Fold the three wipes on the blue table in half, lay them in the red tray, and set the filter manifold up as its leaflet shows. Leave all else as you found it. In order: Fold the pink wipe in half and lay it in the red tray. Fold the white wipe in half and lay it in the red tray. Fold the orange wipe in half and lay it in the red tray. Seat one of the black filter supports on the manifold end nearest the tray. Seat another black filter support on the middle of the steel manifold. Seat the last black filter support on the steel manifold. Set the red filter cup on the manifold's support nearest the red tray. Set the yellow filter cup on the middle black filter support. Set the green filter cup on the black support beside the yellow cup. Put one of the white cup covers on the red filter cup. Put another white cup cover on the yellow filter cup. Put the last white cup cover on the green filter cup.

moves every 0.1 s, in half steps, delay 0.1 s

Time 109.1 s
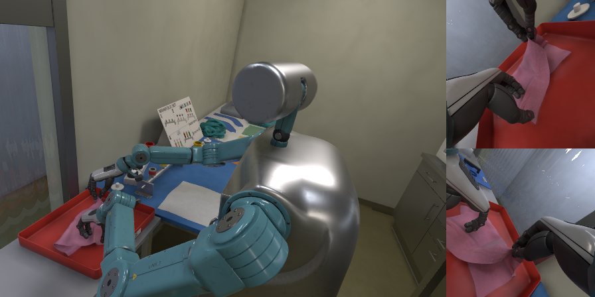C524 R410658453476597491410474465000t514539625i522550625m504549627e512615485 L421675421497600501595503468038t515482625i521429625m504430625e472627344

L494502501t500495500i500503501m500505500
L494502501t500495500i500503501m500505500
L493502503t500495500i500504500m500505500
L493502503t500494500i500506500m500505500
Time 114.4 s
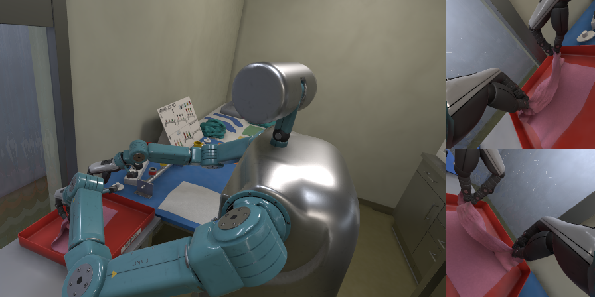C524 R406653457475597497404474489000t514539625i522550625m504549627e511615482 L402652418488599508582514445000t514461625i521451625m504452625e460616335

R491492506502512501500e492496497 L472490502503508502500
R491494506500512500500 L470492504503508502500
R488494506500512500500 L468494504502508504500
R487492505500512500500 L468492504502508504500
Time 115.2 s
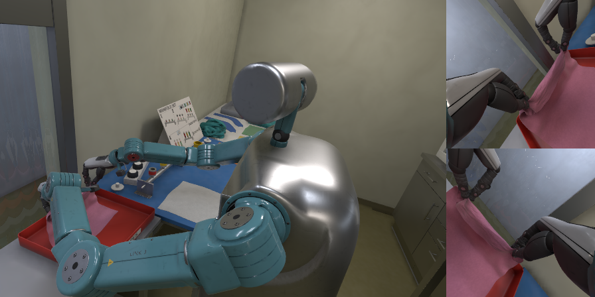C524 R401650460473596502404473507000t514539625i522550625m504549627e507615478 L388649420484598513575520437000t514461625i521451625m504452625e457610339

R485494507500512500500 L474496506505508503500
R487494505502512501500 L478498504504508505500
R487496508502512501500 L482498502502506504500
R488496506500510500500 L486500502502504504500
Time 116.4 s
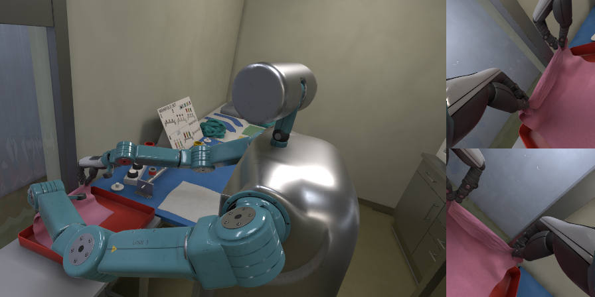C524 R395653463471596507407471522000t514539625i522550625m504549627e502614471 L380655422480596519569528433000t514461625i521451625m504452625e457608346

R497524500 L498522499
R497520500500500503500 L500520500
R497518500 L499516502502500501500
R500512500
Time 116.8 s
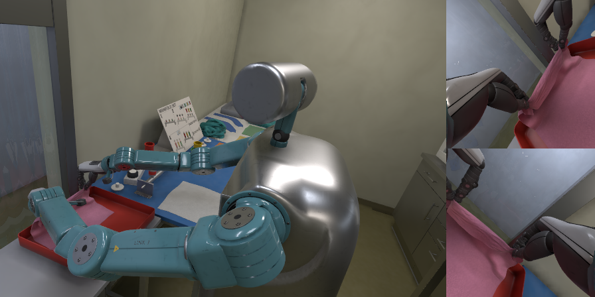C524 R394657463470595507407469522000t514539625i522550625m504549627e502616470 L380659422479596520569529434000t514461625i521452625m504452625e458609347

hold
hold
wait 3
R500498500501500498500 L501500498498500499500
R501498498500500497500 L502498497
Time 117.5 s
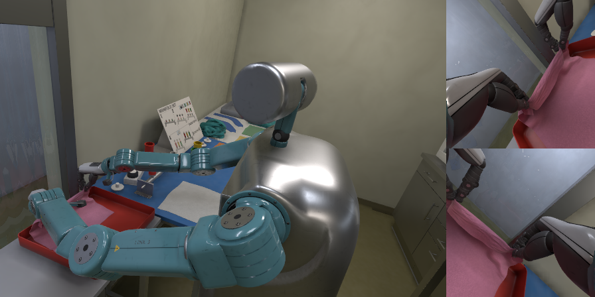C524 R394658463470595507407469522000t514539625i522550625m504549627e502616469 L380659422479596521569529434000t514461625i521452625m504452625e458609347

R501496498498500496500 L504498498497500498500
R504496498498500496500 L504498498
R504496498499502494500 L506496499496500495500
R506498499499502494500 L505496496496500495500
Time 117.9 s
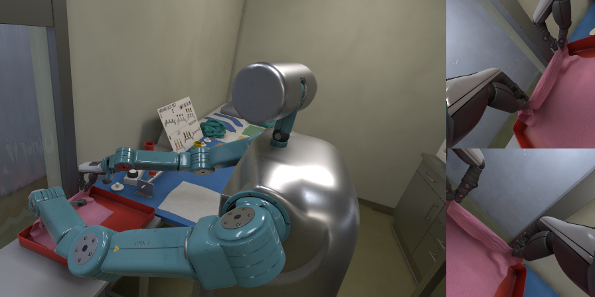C524 R395657463473596506407472522000t514539625i522550625m504549627e502615470 L381659421481596519569527433000t514461625i521451625m504452625e458609347

R504496498499500494500 L507496497496500495500
R505496496497500493500 L507498497495500497500
R505494496497502493500 L507498497495500497500
R508496496499502492500 L506498495496500495500
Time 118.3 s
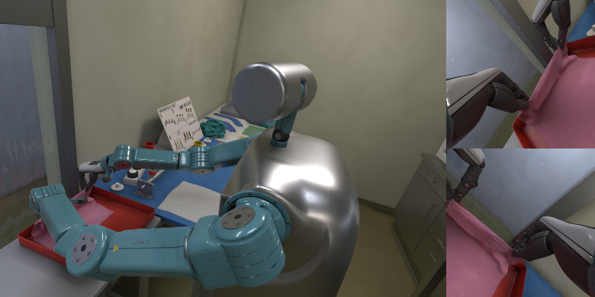C524 R396656462478597505405477523000t514539625i522550625m504549627e501614470 L382658421484598515570522432000t514461625i521451625m504452625e457608346

R508496496499502492500 L509498494495500494500
R508498496499502492500 L508498496495500494500
R508498496497502493500 L508498496495500494500
R511500495499502492500 L511500495495500494500
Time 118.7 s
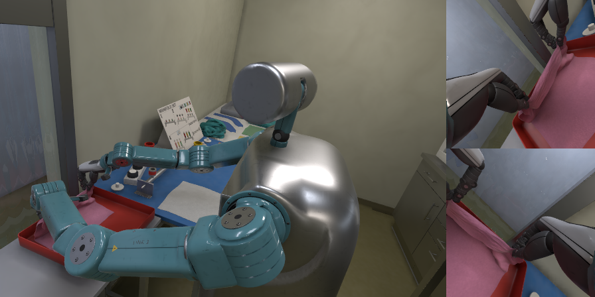C524 R398656461483598504405482525000t514539625i522550625m504549627e500613469 L384658420488599512571517432000t514461625i521451625m504452625e457607346

R511500495499502492500 L511500495493500495500
R511500495499500492500 L511502495492500494500
R511500495497500490500 L510502493493500493500
R513500495497502490500 L512502494495500494500
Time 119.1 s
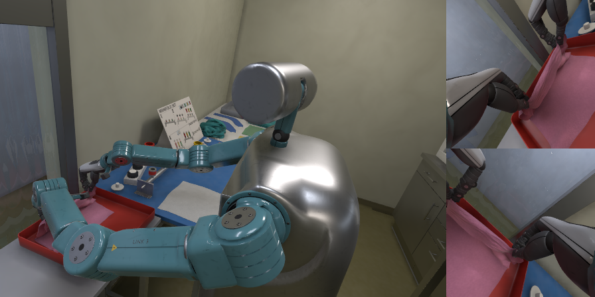C524 R400656460489599503404488526000t514539625i522550625m504549627e500613469 L386658419492599507572511431000t514461625i521451625m504452625e457607346

R515502493497502490500 L512502494495500494500
R516504492499502492500 L512504494493500493500
R516506494499502492500 L511502495493502493500
R516506494497502490500 L513504495495502494500
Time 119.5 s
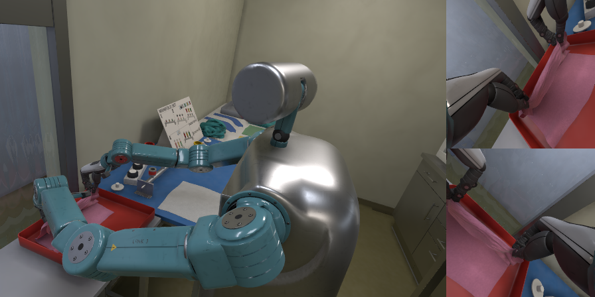C524 R403656458495600502404495527000t514539625i522550625m504549627e500613469 L389659417497600503572504431000t514461625i521451625m504452625e456607346

R517506493497502490500 L513504495495500494500
R516506492499502492500 L512506494493500495500
R516506492499502492500 L511504495493500495500
R516508494497502490500 L511506495495500494500
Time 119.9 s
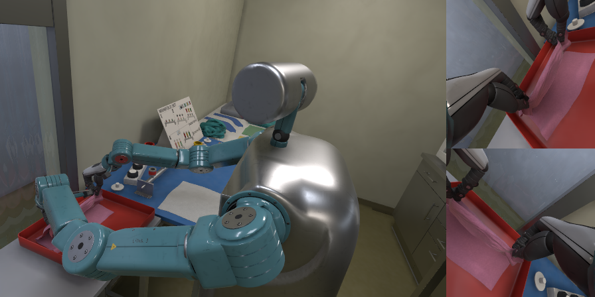C524 R407658457501600500404501529000t514539625i522550625m504549627e500613469 L392660416501600499572499430000t514461625i521451625m504451625e456607346

R515508493496502492500 L511506495495500494500
R515510493497502493500 L511506495495500494500
R513510495497502493500 L511508495495500494500
R515510496499502492500 L511508495495500494500
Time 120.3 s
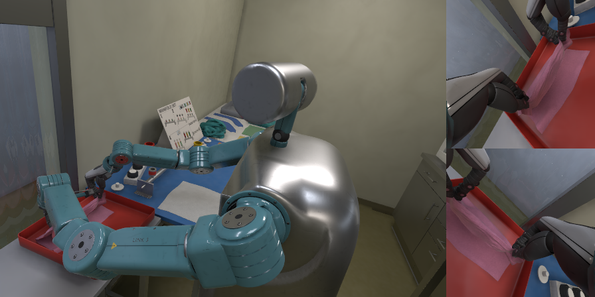C524 R411660455507600498405507530000t514539625i522550625m504549627e501614469 L394661415506600495572493431000t514461625i521451625m504451625e457606346

R513512495497502493500 L510508497493500495500
R513512495497500493500 L510508497495500497500
R512512497497500493500e502498504 L510508497495500497500
R512512497499502494500 L508510496496500495500
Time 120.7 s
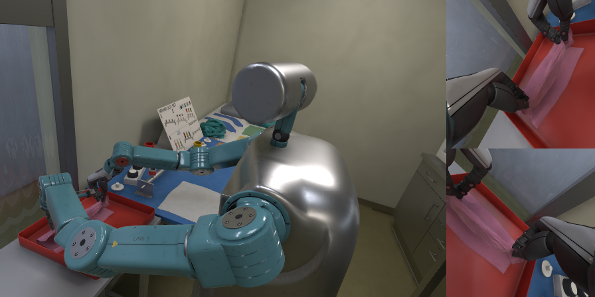C524 R414662454512599496406513531000t514539625i522550625m504549627e501615469 L397663414509599492571488431000t514461625i521451625m504451625e457607347

R510512497499502494500 L507508497496500495500
R510512497 L507508497
R508510499498500496500 L507506497497500498500
R508508499 L505506496497500498500
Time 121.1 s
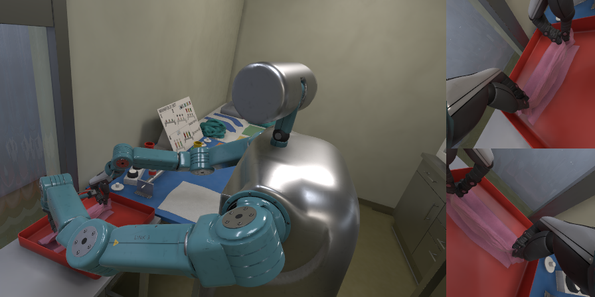C524 R416664453515599495406516531000t514539625i522550625m504550627e502615469 L398664413512599489571484431000t514461625i521451625m504451625e457607348

R504504498500502497500
hold
hold
hold
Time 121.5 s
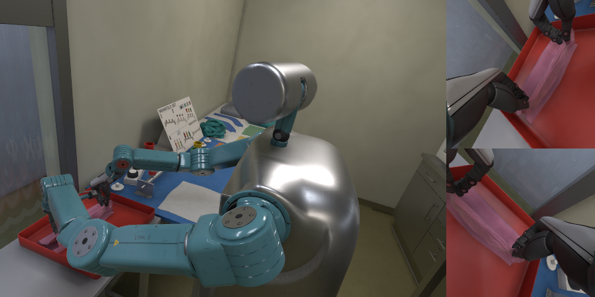C524 R417665453517598494407518532000t514539625i522550625m504550627e502615468 L399665413513599488571483432000t514461625i521451625m504451625e457606348

R499488502500498503500 L502490501502500501500e495496487
R498476503501498508500 L502478501504498505500
R497468505503498510500 L503468502507498507500
R498464506505498511500 L506464502509498509500
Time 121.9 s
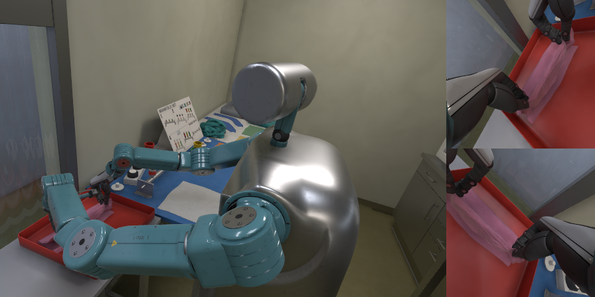C524 R416662453513599495406514531000t514539625i522550625m504550627e503616470 L399662413510599490572486432000t514461625i521451625m504451625e456607344

R498458506503498512500 L506458502510498510500
R499456504504496515500 L506456502509496511500
R500452503504496515500 L507452500509496511500
R500450503506496516500 L508450499511496513500
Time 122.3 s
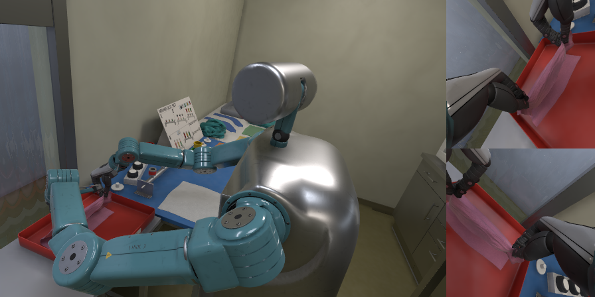C524 R415652455502600499404503529000t514539625i522550625m504549627e505616474 L400652414502600498574497433000t514461625i521452625m504451625e455608337

R502446501506496516500 L508446499513498512500
R503442502506498516500 L510442497513498512500
R504436501504498515500 L510436497511498513500
R508432499504498515500e505486521 L512432497509498511500
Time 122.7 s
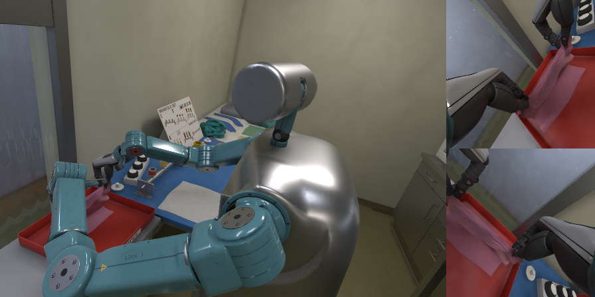C524 R416641455492600503404491528000t514539625i522550625m504549627e507615478 L401641414493600506575509435000t514461625i521452625m504452625e455609330

R512428497504500515500e502484521 L513428495509500511500
R516426494504500515500 L516426494509500511500
R521430491505500513500 L520430492509500511500
R526438491505500513500 L521436491512500511500e497490473
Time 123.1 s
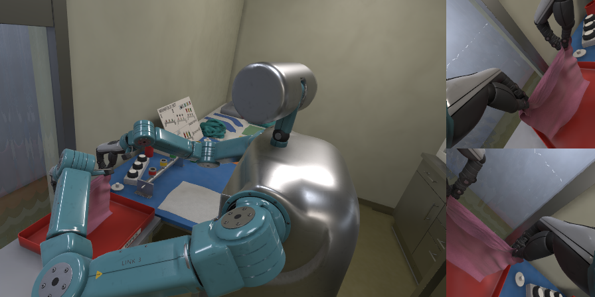C524 R418626454481598505406480527000t514539625i522550625m504549627e507612482 L404626413485598513574520436000t514461625i521452625m504452625e454607326

R531454490503500512500 L528452488510500510500e499496470
R536466487502500511500 L536466487509500509500
R549476483503500510500 L550478484507500507500
R562480478503500510500 L562482478505500506500
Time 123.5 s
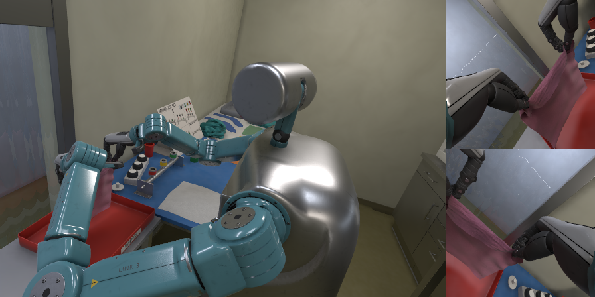C524 R425617452472596508408471526000t514539625i522550625m504549627e510613484 L411617411478595520572530438000t514461625i521452625m504452625e455607320

R575486475501500508500 L573486473505500506500
R577488474503500507500 L579488473505500506500
R577494474503500507500e523512509 L577492474504500505500
R575498475503500507500 L575498475504502505500
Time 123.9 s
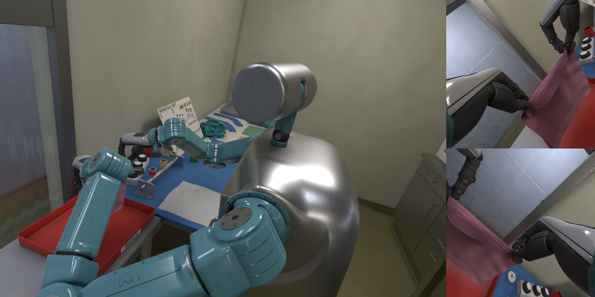C524 R440613447465593510410464525000t514539625i522550625m504549627e516617486 L426614405473593524571536439000t514461625i521452625m504452625e458611313

R577502474 L575502475
R579504473502500501500 L576502473502500501500
R563504476 L573502473502500501500e512512487
R534502487 L561504480502500501500e510510490
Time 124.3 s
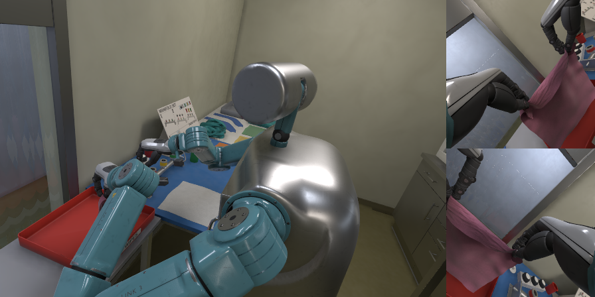C524 R456614441462592511411461525000t514539625i522550625m504549627e519620486 L442613400471592526570539440000t514461625i521452625m504452625e461614309

R511502495 L534504490
hold
hold
hold
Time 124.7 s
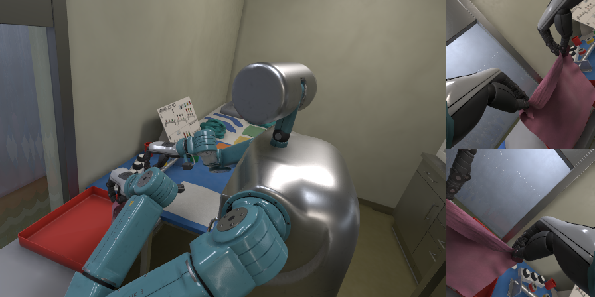C524 R458614440463592511411461525000t514539625i522550625m504549627e519621486 L448614398470592526569540440000t514461625i521452625m504452625e462615308

hold
L500500500
hold
hold
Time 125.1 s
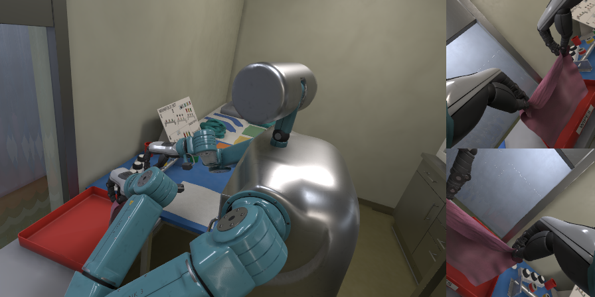C524 R458614440463592511411461525000t514539625i522550625m504549627e519621486 L448614398470592526569540440000t514461625i521452625m504452625e462615309

hold
hold
hold
hold
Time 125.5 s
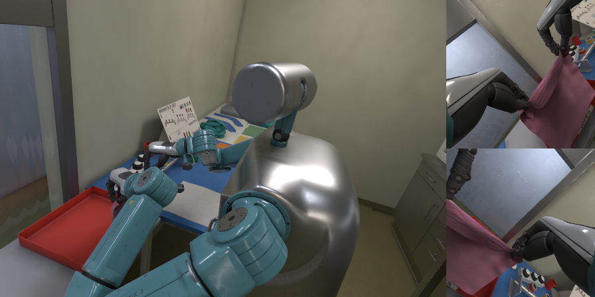C524 R458614440463592511411461525000t514539625i522550625m504549627e519621486 L448614398470592526569540440000t514461625i521452625m504452625e462615309

hold
hold
hold
hold
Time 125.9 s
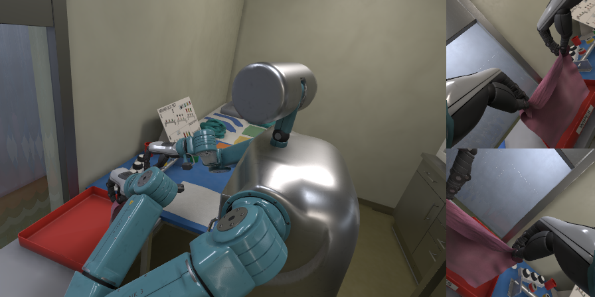C524 R458614440463592511411461525000t514539625i522550625m504549627e519621485 L448614398470592526569540440000t514461625i521452625m504452625e462615309

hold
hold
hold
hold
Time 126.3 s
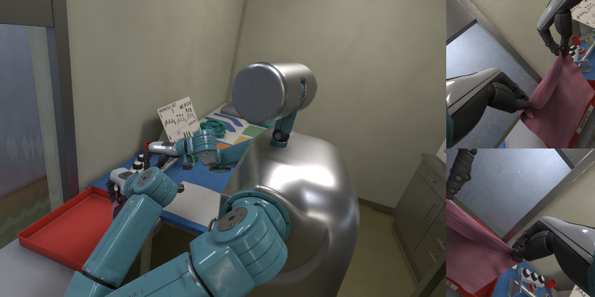C524 R458614440463592511411461525000t514539625i522550625m504549627e519621486 L448614398470592526569540440000t514461625i521452625m504452625e462615309

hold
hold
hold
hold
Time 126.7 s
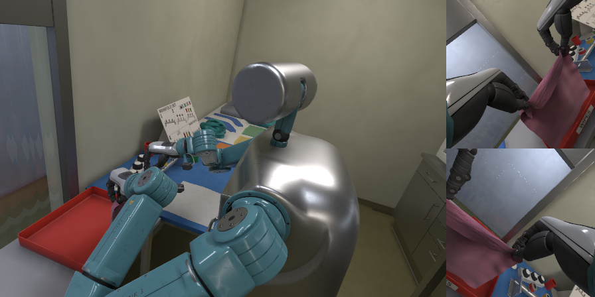C524 R458614440463592511411461525000t514539625i522550625m504549627e519621486 L448614398470592526569540440000t514461625i521452625m504452625e462615309

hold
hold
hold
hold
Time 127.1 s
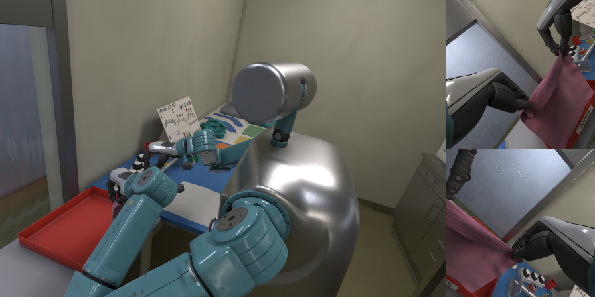C524 R458614440463592511411461525000t514539625i522550625m504549627e519621486 L448614398470592526569540440000t514461625i521452625m504452625e462615309

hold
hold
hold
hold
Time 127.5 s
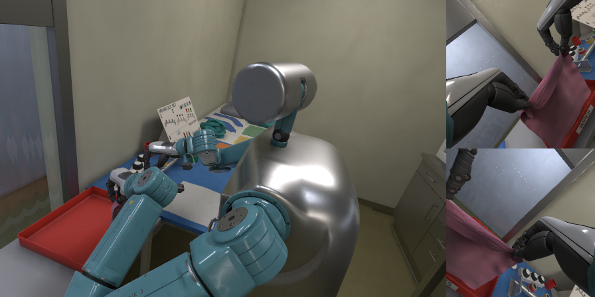C524 R458614440463592511411461525000t514539625i522550625m504549627e519621486 L448614398470592526569540440000t514461625i521452625m504452625e462615309

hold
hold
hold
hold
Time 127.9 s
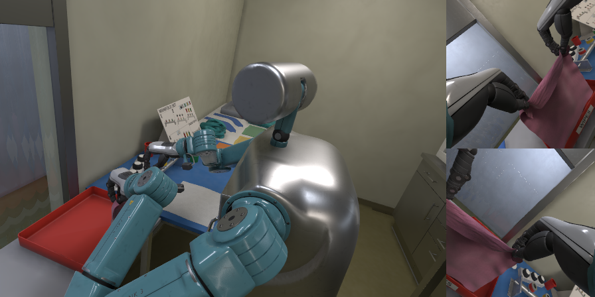C524 R458614440463592511411461525000t514539625i522550625m504549627e519621486 L448614398470592526569540440000t514461625i521452625m504452625e462615309

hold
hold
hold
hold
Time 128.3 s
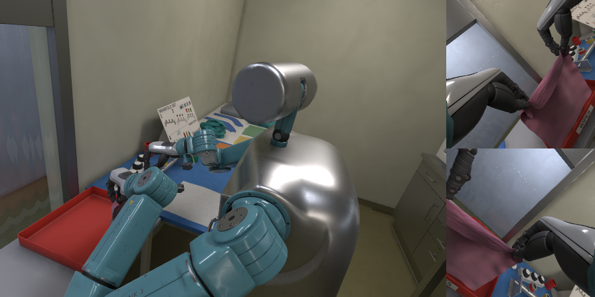C524 R458614440463592511411461525000t514539625i522550625m504549627e519621486 L448614398470592526569540440000t514461625i521452625m504452625e462615309

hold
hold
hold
R495504504 L496506502
R491510506 L492512504
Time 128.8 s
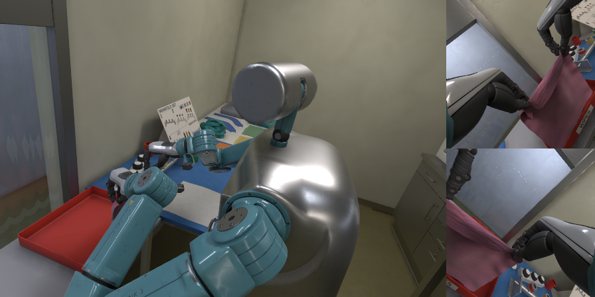C524 R458614440463592511411461525000t514539625i522550625m504549627e519621486 L448614398470592526569540440000t514461625i521452625m504452625e462615308

R487514508 L488516506
R485514511 L487516508498500499500
R482514512 L484518508
R480516510498502499500 L483518510
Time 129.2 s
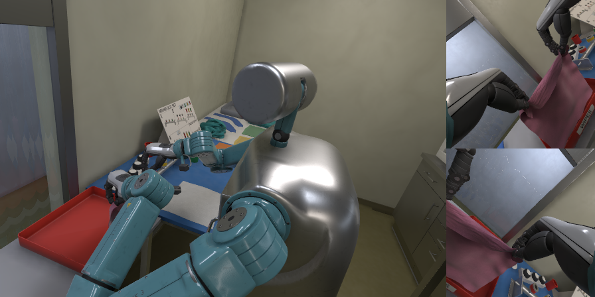C524 R455617442463592511411461525000t514539625i522550625m504549627e522621487 L445617399471592525570539440000t514461625i521452625m504452625e463616308

R477516511 L480520510
R476516510498500499500 L479520509498500499500
R475518511e504494508 L476520510
R472518512500500497500 L475520511498500499500
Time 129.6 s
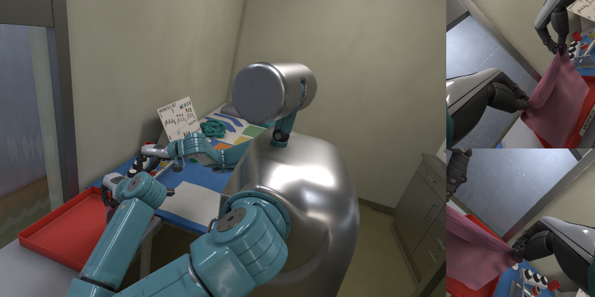C524 R450621444464593510411463526000t514539625i522550625m504549627e523621488 L440622402471593524570538439000t514461625i521452625m504452625e464617309

R469518512 L470520511
R466516510500500497500 L467518511498500499500
R465518512 L465518512500500497500
R464518513 L464518513500500497500
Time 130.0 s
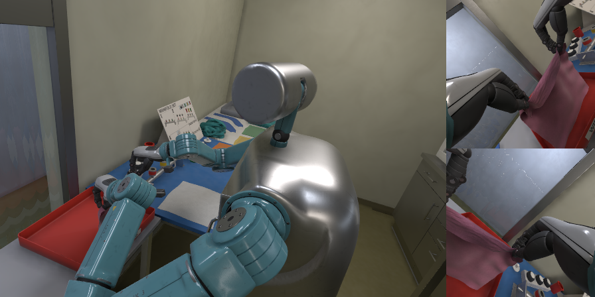C524 R443625447466594510410465526000t514539625i522550625m504549627e522621488 L434626404473593523571536439000t514461625i521452625m504452625e463617310

R466522513498500499500 L463518510498500499500
R466522513500500497500 L463520510498500499500
R465526512 L465524512498500499500e494494508
R465526512 L465526512498500499500
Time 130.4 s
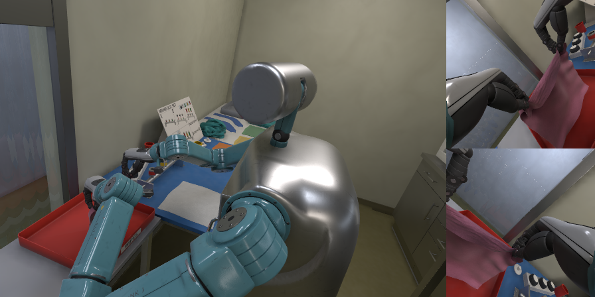C524 R436629450468594510410466526000t514539625i522550625m504549627e521621487 L426631407474594522571534438000t514461625i521452625m504452625e463617311

R465528512498500499500 L465526512498500499500
R466530513 L465528512
R466530513 L465530512498500499500
R466530513501498498500 L465530512
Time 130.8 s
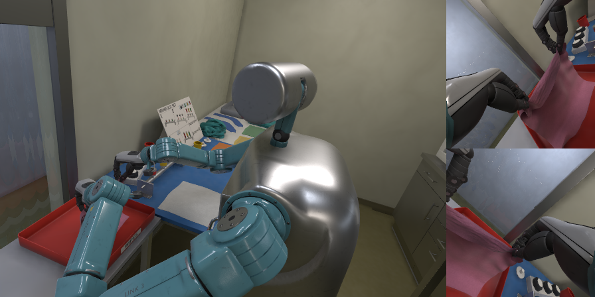C524 R429635452469595509409467527000t514539625i522550625m504549627e520621486 L420636409475595521571533438000t514461625i521452625m504452625e462617314

R465530512500500497500 L465530512
R465530512 L466530510500500497500
R465530512e489496495 L466530510
R466528513500498500500 L466530513
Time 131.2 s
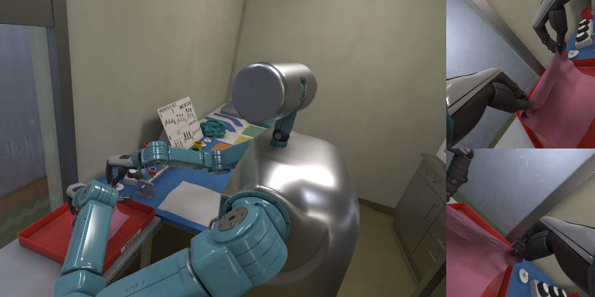C524 R422641454470595509409469527000t514539625i522550625m504549627e518621484 L412642411477595520572531438000t514461625i521452625m504452625e461617318

R466528513 L465530512
R466528513498500499500 L466528510
R467528511 L466526510498500499500
R467528511 L467526511
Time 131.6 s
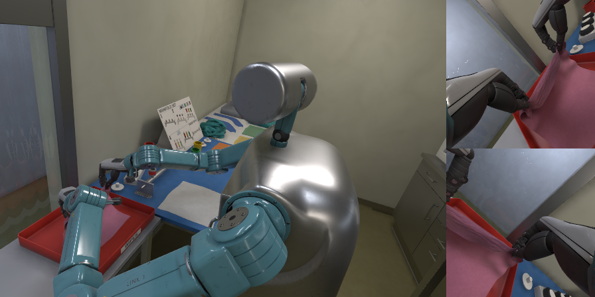C524 R415647457471595508408470526000t514539625i522550625m504549627e515620481 L405649414477595520572531438000t514461625i521452625m504452625e461617322

R467528511 L467526511
R469526512500500500500 L469526510
R470524511 L469526510
R471524509 L471526509
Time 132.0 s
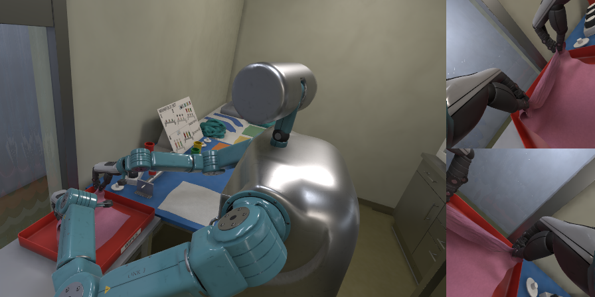C524 R408653459471595508408470527000t514539625i522550625m504549627e511620478 L398654416478596519572530437000t514461625i521452625m504452625e460617327

R473524510 L474524509
R473524510 L474522509
R474522509500500500500 L474522509
R477520508 L475520507
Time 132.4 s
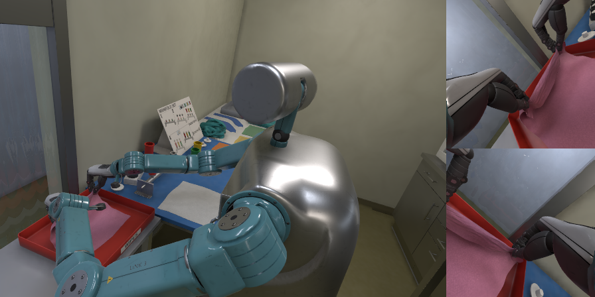C524 R402658461471595508408470527000t514539625i522550625m504549627e508619474 L393659418478596519572530437000t514461625i521452625m504452625e460616333

R477518508 L478518507
R480518508 L480518508
R481516506 L480516508
R484514506 L481514506
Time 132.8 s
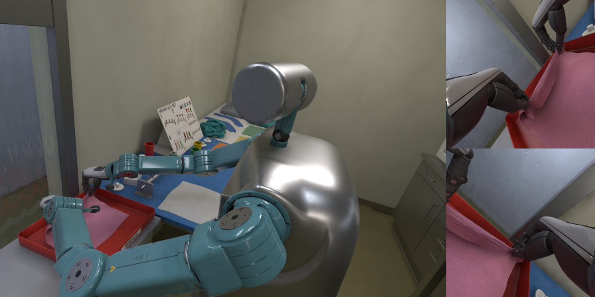C524 R398662463471596508408470527000t514539625i522550625m504549627e504617470 L388663420478595519572530437000t514461625i521452625m504452625e459614338

R487512505 L485512504
R488510506 L488510503
R492506504 L492506501
hold
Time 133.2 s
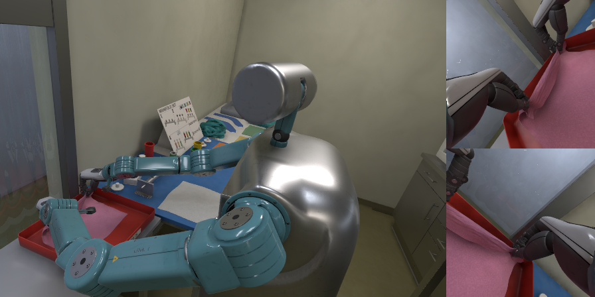C524 R395665464471595508408470526000t514539625i522550625m504549627e502616468 L385666421477595519572530437000t514461625i521452625m504452625e459613342

hold
R500500500
hold
R501500498 L503502500
R507500497 L507502497 B503500500
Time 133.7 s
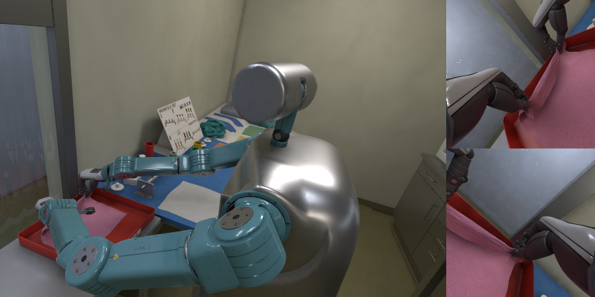C524 R395665464471595508408470527000t514539625i522550625m504549627e502616468 L385666421477595519572530437000t514461625i521452625m504452625e459613342

R514500498 L513500495 B507500500
R518502496 L516500494498500499500 B510500500
R520502492 L520502492 B512500500
R526502491 L526500491e504510471 B513500499
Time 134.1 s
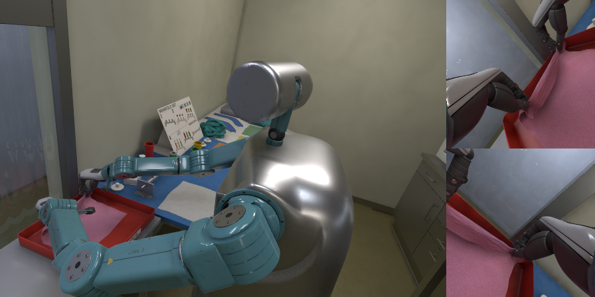C524 R395665463471595508408470527000t514539625i522550625m504549627e501619471 L385666421478596519572529437000t514461625i521452625m504452625e456615339

R527500493 L527498493 B513500499
R525500493 L526500491 B513500500
R522500493e516504516 L523502492 B512500500
R519500494e512502514 L517500493 B509500500
